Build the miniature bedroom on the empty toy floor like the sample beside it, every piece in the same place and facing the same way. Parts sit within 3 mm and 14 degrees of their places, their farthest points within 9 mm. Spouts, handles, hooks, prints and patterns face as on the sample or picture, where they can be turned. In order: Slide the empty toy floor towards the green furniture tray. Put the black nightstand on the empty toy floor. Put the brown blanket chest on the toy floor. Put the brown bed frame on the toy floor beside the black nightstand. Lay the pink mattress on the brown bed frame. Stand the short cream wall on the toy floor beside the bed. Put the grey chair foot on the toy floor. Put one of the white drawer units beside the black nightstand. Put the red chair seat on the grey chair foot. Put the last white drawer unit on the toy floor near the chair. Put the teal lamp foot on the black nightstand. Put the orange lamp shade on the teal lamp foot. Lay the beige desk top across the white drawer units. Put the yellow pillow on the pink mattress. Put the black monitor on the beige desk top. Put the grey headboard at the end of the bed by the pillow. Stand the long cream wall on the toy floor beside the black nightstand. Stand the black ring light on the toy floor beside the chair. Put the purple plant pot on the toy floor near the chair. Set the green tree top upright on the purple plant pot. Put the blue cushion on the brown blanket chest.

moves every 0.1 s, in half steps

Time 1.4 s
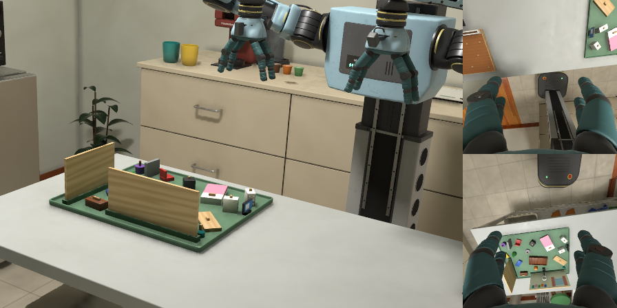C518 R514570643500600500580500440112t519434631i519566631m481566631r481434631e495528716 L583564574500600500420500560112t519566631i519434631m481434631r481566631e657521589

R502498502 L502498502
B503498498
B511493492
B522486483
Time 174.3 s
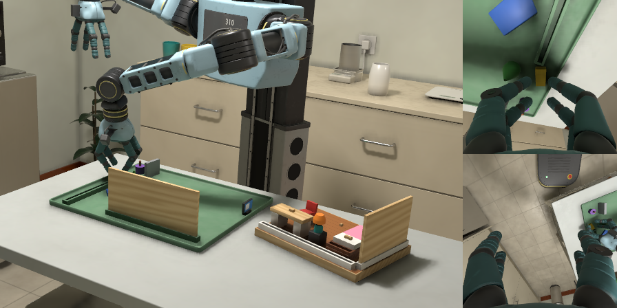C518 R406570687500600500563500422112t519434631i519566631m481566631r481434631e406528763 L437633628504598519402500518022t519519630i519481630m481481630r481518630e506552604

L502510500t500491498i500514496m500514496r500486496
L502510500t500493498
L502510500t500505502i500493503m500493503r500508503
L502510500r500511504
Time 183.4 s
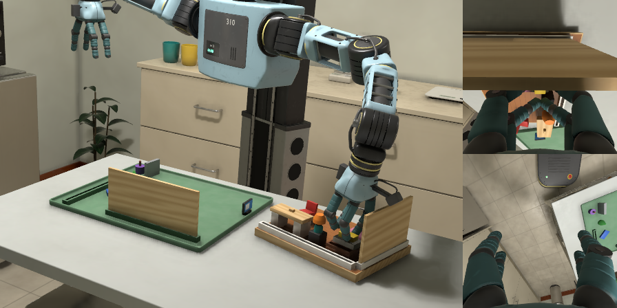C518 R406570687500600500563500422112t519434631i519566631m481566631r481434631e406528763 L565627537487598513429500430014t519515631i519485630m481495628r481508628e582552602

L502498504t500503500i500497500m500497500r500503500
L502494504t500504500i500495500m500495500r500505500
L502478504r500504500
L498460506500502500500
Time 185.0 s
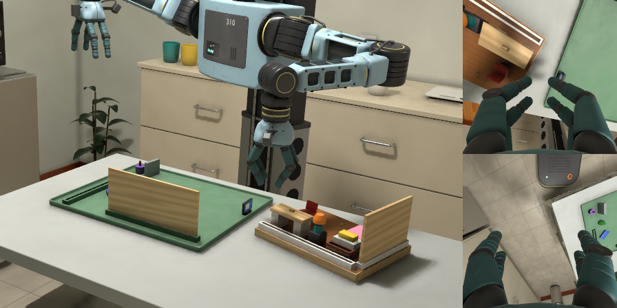C518 R407570687500600500563500422112t519434631i519566631m481566631r481434631e406528763 L528617578502600502405501531024t519520631i519480631m481480631r481520631e594555613

L446560568498542504500
L468552542500524502500
L486536519
L495520510500504502500
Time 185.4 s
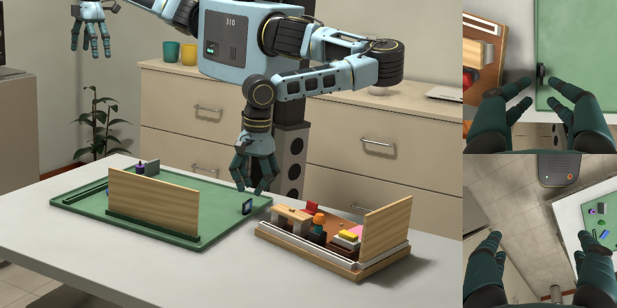C518 R406570687500600500563500422112t519434631i519566631m481566631r481434631e406528763 L520626587501600500412501548024t519520631i519480631m481480631r481520631e591554610

L500508506500502502500
hold
hold
hold
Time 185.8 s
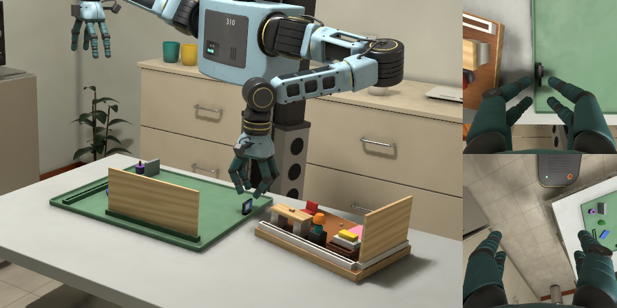C518 R407570687500600500563500422112t519434631i519566631m481566631r481434631e406528763 L520628587500600500413500549024t519520631i519480631m481480631r481520631e591554610

hold
hold
hold
L502500500
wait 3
L500514502t500496500i500505500m500504500r500496500
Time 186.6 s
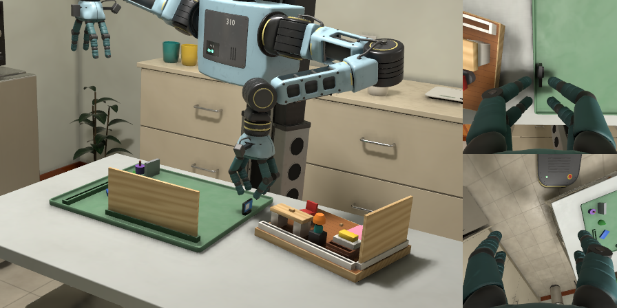C518 R407570687500600500563500422112t519434631i519566631m481566631r481434631e406528763 L520628587500600500413500549024t519520631i519480631m481480631r481520631e591554610

L500530504t500497499i500506498m500505498r500495498
L502538504t500497500i500504500m500504500r500496500
L502534502t500498499i500504499m500504499r500496499
L502520502t500499501i500500501m500500501r500499501
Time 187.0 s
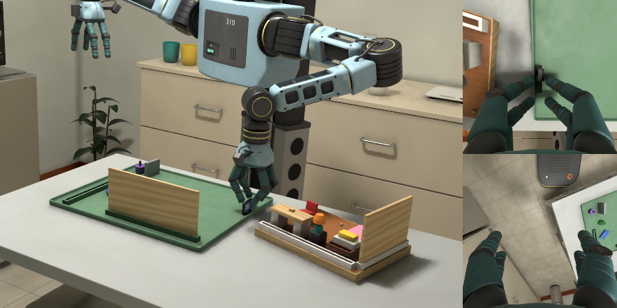C518 R406570687500600500563500422112t519434631i519566631m481566631r481434631e406528763 L520633587501600500413500549016t519516631i519485631m481485630r481515630e590554608

Lt500498499i500504499m500503499r500497499
Lt500501501i500499501m500499501r500501501
Lt500500501
Lt500501501
Lt500495500i500505500m500504500r500495500
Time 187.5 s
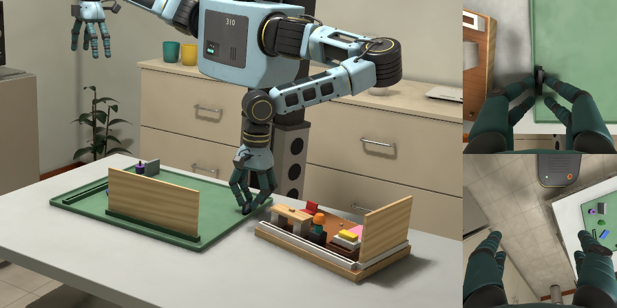C518 R407570687500600500563500422112t519434631i519566631m481566631r481434631e406528763 L520634587500600500413500549015t519516631i519485631m481485631r481515631e589554608

Lt500494500m500505500
Lt500494500i500506500m500505500r500495500
Lt500494500i500505500m500505500r500495500
Lt500494500i500505500m500505500r500495500
